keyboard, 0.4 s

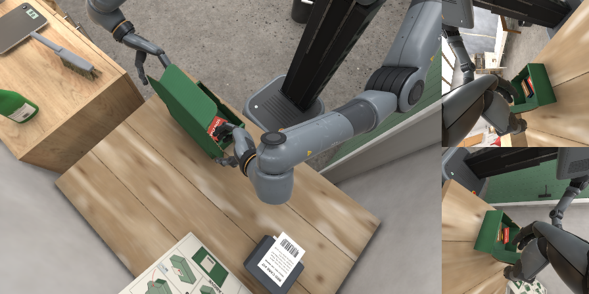R -215 587 435, 4 71 -70, 99 5 10, 48, tips 17 14 123, 26 79 125, 6 79 125, -15 79 121. L -8 587 204, -69 72 11, -20 -5 -98, 48, tips 17 -15 124, 26 -79 125, 6 -79 125, -15 -79 121. Base. Camera 754, -2 94 34, 100 2 0

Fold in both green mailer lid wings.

R> x12 thumb 0 6 0 index 0 -7 0 middle 0 -6 0 ring 1 -8 0 L> x12 thumb 0 -6 0 index 0 7 0 middle 0 7 0 ring 0 7 0
